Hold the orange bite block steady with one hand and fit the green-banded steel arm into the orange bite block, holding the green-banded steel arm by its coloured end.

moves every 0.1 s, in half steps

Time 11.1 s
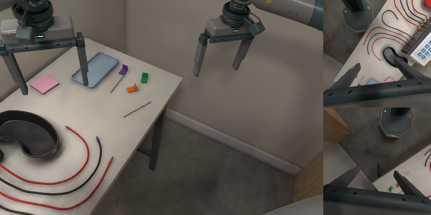C551 R553634403500600500405500469128e634578377 L444620361500600500405500469128e394565293

R501498498 L501498498
R501502498 L501502498
R501512498e496516501 L501512498e502516505
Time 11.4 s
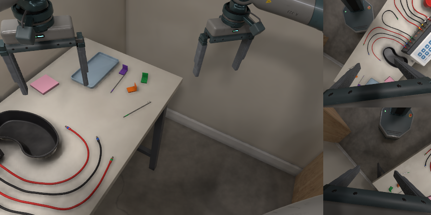C551 R553634403500600500405500469128e634578377 L444620361500600500405500469128e394565293

R501530498e496532501 L501528498e502532505
R501546498e496550501 L501546498e501550504
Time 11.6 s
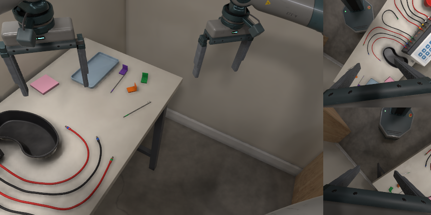C551 R553636403500600500405500469128e634579377 L444622361500600500405500469128e394567293

R501556498e497556501 L501556498e501556504
R501554498e497554501 L501554498e501554503
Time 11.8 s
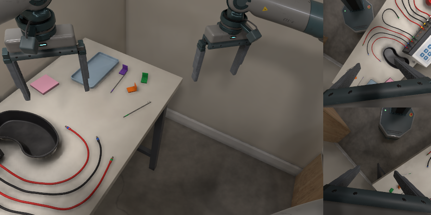C551 R553640403500600500405500469128e634584377 L444627361500600500405500469128e394571293

R501554498e497554501 L501554496e501554503
R501552496e497554501 L501552496e501554503
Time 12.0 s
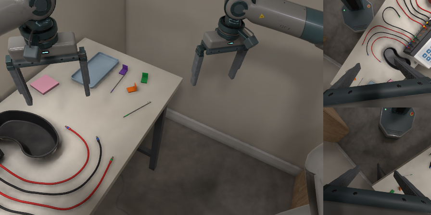C551 R553645403500600500405500469128e634588377 L444631361500600500405500469128e394575293

R501550496e497554501 L501550496e503554503
R501554498e496558501 L501554498e502558505
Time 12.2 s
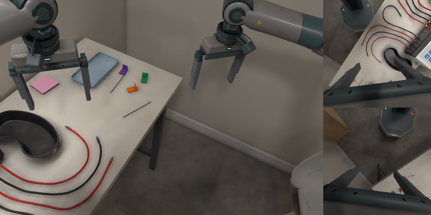C551 R553649402500600500405500469128e634592377 L444635361500600500405500469128e394579293

R501554498e496558501 L501554498e502558505
R501552498e496556501 L501554498e502556505
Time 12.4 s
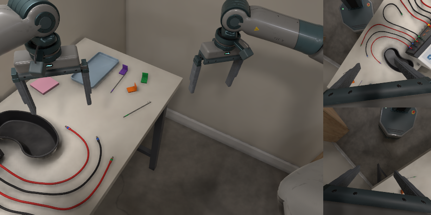C551 R553654402500600500405500469128e634596377 L444640361500600500405500469128e394584293

R501548498e496554501 L501550498e502554505
R501546498e496552501 L501548498e503552503
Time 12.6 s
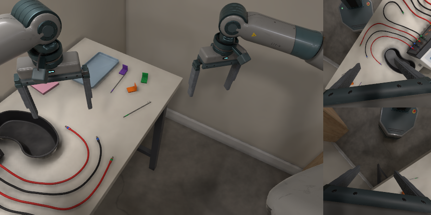C551 R553658403500600500405500469128e634601377 L444644361500600500405500469128e394588293

R501548498e496554501 L501548498e503556503
R501546498e496554501 L501546498e503554503
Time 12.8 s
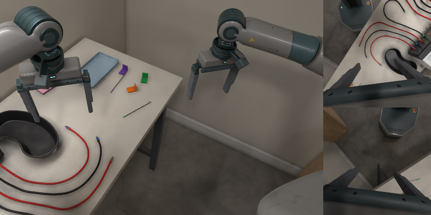C551 R553662403500600500405500469128e634605377 L444648361500600500405500469128e394592293

R501536498e496546501 L501536498e503546503
R501520498
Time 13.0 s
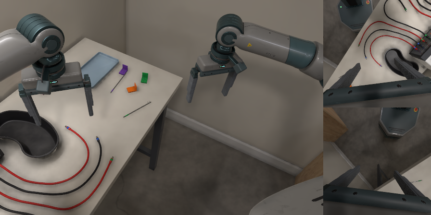C551 R553665403500600500405500469128e634609377 L444652361500600500405500469128e394596293

R501508498
hold
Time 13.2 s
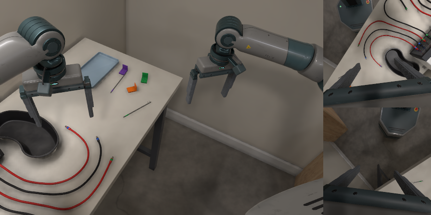C551 R553666403500600500405500469128e634610377 L444653361500600500405500469128e394597293

hold
R496500501500504500500 L506502502500494500497
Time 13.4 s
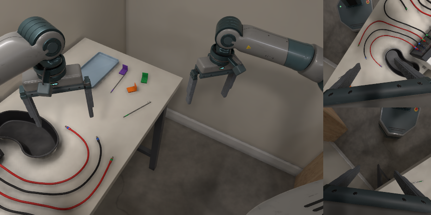C551 R553666403500600500405500469128e634610377 L444653361500600500405500469128e394597293

R487500506498510499488 L514506509500486500485
R466500518492526497500 L529512525500468500500
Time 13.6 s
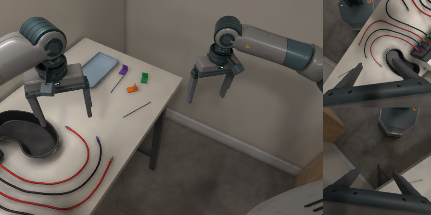C551 R552666403500600499404500472116e633610377 L445653362500600500406500465113e394597294

R445500529488540498487 L545520540500448500485
R424500541482554498500 L561526556500430500500
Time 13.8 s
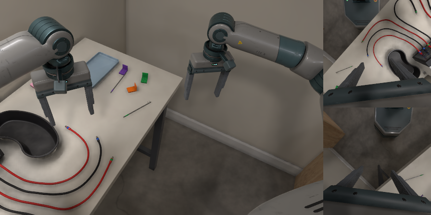C551 R548667406501600495401500483104e628610379 L449655365500600500413500451098e396598297

R413500547481562500488 L571530564500418500486
R406498549478568501500 L576532568502412501500
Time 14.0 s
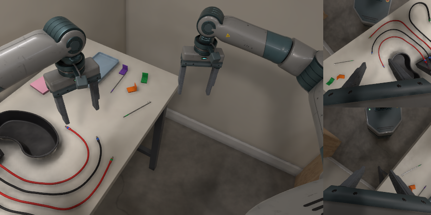C551 R541667410500599489400500500092e620610381 L454657370500600499426499433084e400598303

R403498550480570501488 L579532569502410501485e567504579
R400498549480570503500 L579532569502408501500e568506576
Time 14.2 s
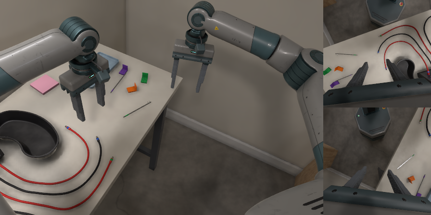C551 R533667414497599483402500519080e611610382 L461660376500600499445499417069e405598309

R399498551481570506488 L579532571502408501485e575504576
R398498553482570508500 L579534571502408501500
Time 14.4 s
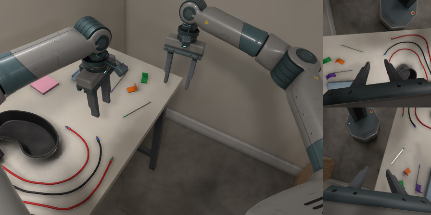C551 R525667418492597479407501538068e601611383 L467663382500600499467499405054e411598315

R397498555483570511488 L577534570502408501486
R397498556484570514500 L577536568503408499500
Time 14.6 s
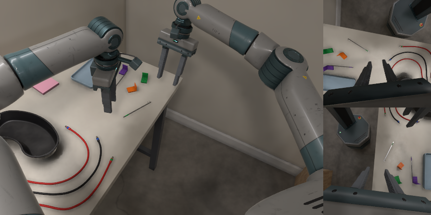C551 R517667423485596476416501554056e593611383 L473666388500600499492499400040e417599321

R397502556486570516488 L574542567503408499486
R397512556488570517500 L566556560502410501500
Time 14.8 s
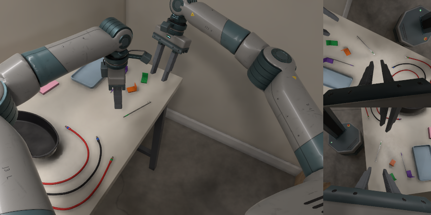C551 R509667427477594475428501569044e585612382 L479669393500600499517499402026e424601326

R406526553489570517500 L556566550502412501500e568534548
R428540542492562516500 L539572533502420501500e549538535
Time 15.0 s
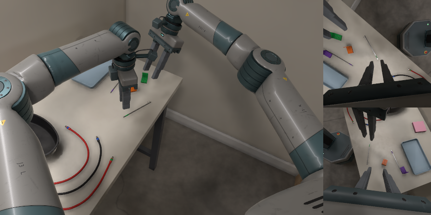C551 R501669432468592477442501582044e577613381 L483675397500600499540499409026e429603330

R453550525493554514500 L526568518502432501500e529528519
R476542513496538511500 L519554505502454501500e529476513
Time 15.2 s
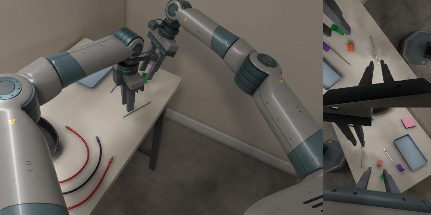C551 R497673434462590480455501589044e576616381 L485681398500600499557499418026e432606332

R490528505499524508500 L508534501503470499500e534418506
R497512501501512504500 L500512500e531412503
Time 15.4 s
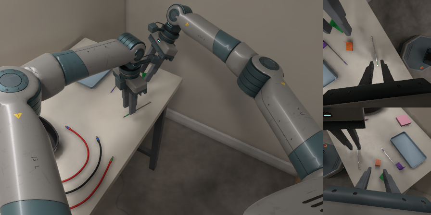C551 R496676435459589482460500592044e579619381 L486684399500600499562500422026e435601332

R501504498
hold
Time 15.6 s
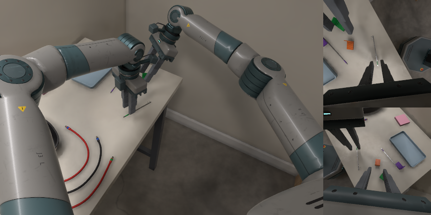C551 R497676435458589483461500592044e581620382 L486683399500600500564500423026e436594332

hold
hold
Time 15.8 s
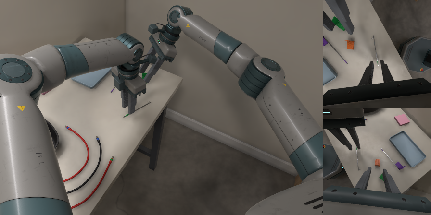C551 R496676435458589483461500592044e581620382 L485684399500600500564500423026e437593332

hold
hold
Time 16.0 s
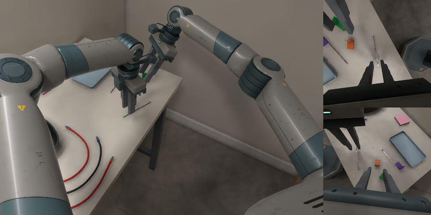C551 R496676435458589483461500592044e581620382 L485684399500600500564500423026e436593332

L499498497
R502496494 L499498497
R503496492
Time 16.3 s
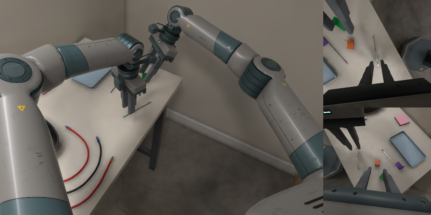C551 R496676435458589483461500592044e581620382 L485684399500600500564500423026e436593332

L499496496
R502496494
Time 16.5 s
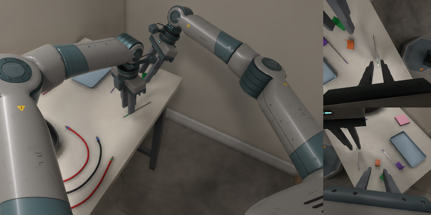C551 R497676434458589483461500592044e582620382 L485684399500600500564500423026e436593332

hold
hold
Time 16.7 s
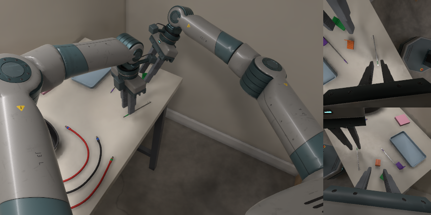C551 R497676434458589483461500592044e582620382 L485683398500600500564500423026e436593332

L499506497500500500497
L499514497
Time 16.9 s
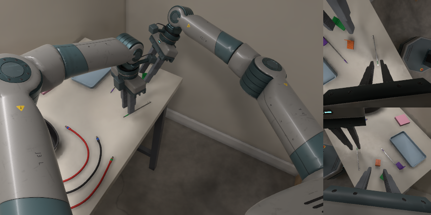C551 R497676434458589483461500592044e582620382 L485683398500600500564500423023e436593332

L498526495500500500495
L498534495
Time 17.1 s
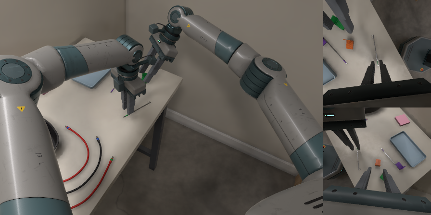C551 R497676434458589483461500592044e582620382 L485685398500600500564500423018e436594332

L498532493
L499524496
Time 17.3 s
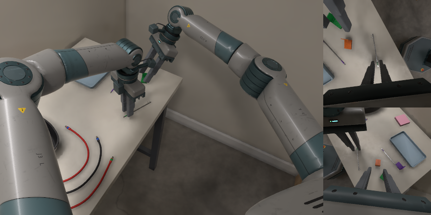C551 R497676434458589483461500592044e582620382 L485688398500600500564500423018e436596332

hold
hold
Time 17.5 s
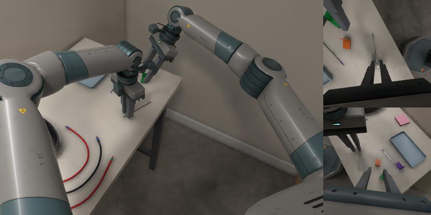C551 R497676434458589483461500592044e582620382 L485690398500600500564500423018e436597332

hold
hold
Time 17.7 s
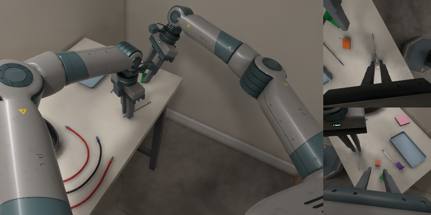C551 R497676434458589483461500592044e582620382 L485690398500600500564500423018e436597332

L501498498500500500497
L501500498500500500497
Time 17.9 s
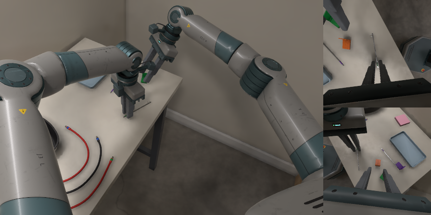C551 R497676434458589483461500592044e582620382 L485690398500600500564500423015e436597332

L501502498
L501504498
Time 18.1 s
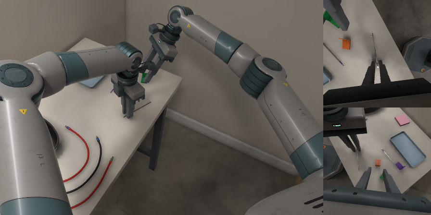C551 R497676434458589483461500592044e582620382 L485690398500600500564500423015e436597332

L501504498
L501506498
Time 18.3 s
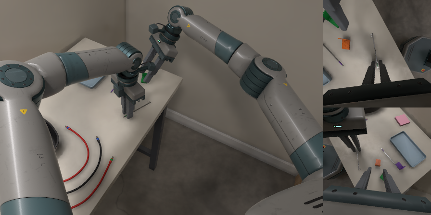C551 R497676434458589483461500592044e582620382 L485691398500600500564500423015e436598332

hold
L501506498
L501498498
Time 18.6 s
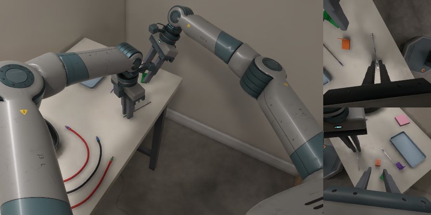C551 R497676434458589483461500592044e582620382 L485691398500600500564500423015e436598333

hold
hold
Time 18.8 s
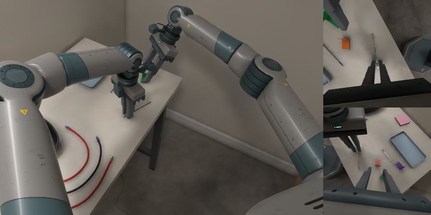C551 R497676434458589483461500592044e582620382 L485691398500600500564500423015e436598333

hold
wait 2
L499498497500500500485
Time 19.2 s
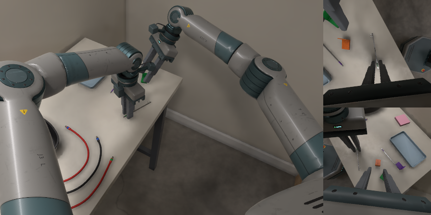C551 R497676434458589483461500592044e582620382 L485691398500600500564500423015e436598333

hold
hold
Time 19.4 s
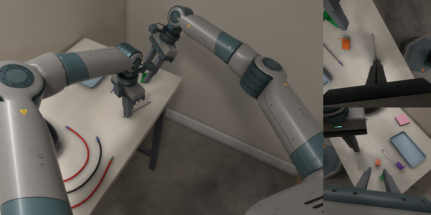C551 R497676434458589483461500592044e582620382 L485691398500600500564500423002e436598332

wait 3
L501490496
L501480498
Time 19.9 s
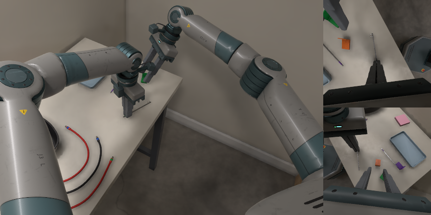C551 R497676434458589483461500592044e582620382 L485691398500600500564500423002e436598332

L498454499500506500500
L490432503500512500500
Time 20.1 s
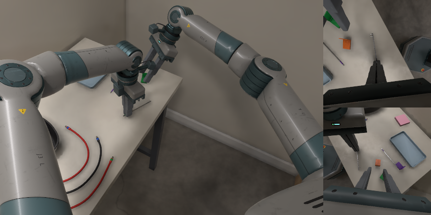C551 R497676434458589483461500592044e582620382 L485689398500600500564500423002e436597332

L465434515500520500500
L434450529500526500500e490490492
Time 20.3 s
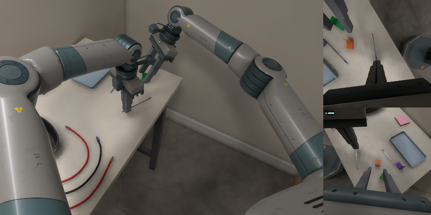C551 R497676434458589483461500592044e582620382 L483683399500600500560500420003e435594331

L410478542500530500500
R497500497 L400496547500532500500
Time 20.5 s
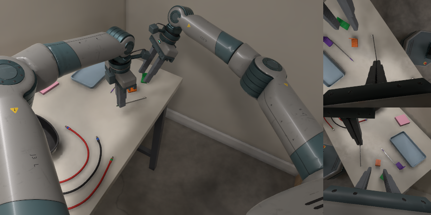C551 R497676434458589483461500592044e582620382 L477680402500600500553500415002e433594330

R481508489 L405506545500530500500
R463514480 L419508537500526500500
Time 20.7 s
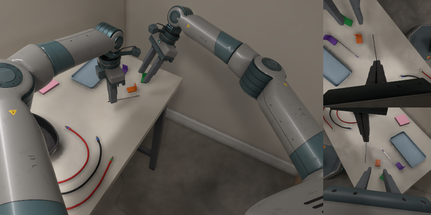C551 R496676434458589483461500592044e581620382 L469681406501600499546499411002e432596330

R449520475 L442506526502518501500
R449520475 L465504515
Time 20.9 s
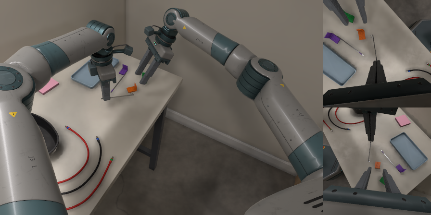C551 R492678433458589483461500592044e579621381 L463681409501600499540499408002e432598331

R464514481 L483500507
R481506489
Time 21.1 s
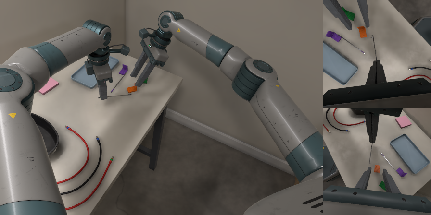C551 R488680431458589483461500592044e576622381 L461682410501600500539499408002e432599331

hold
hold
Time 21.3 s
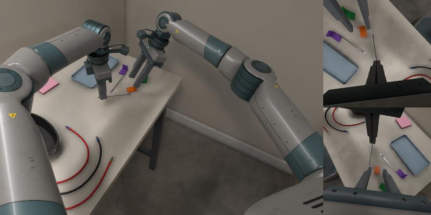C551 R487680431458589483461500592044e575622380 L461682410500600500539500408002e432599331

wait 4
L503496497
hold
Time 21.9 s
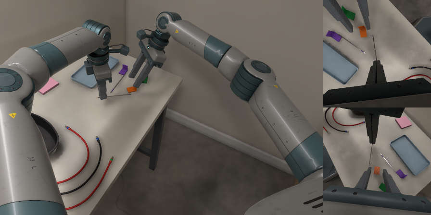C551 R487680431458589483461500592044e575622380 L461682410500600500539500408002e432599331

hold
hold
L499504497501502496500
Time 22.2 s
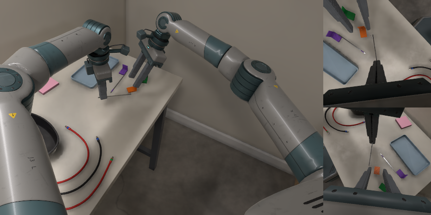C551 R487680431458589483461500592044e575622380 L461682410500600500539500408002e432599331

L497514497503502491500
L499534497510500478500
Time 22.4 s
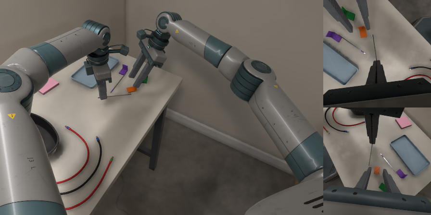C551 R487680431458589483461500592044e575622380 L461682410502600500538500407002e431600330

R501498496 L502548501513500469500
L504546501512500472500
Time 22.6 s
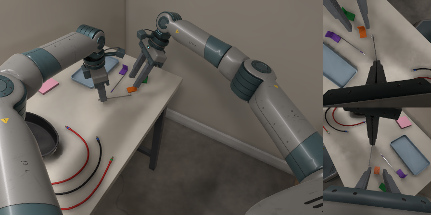C551 R487680431458589483461500592044e575622380 L461686410509600503538500408002e427603328

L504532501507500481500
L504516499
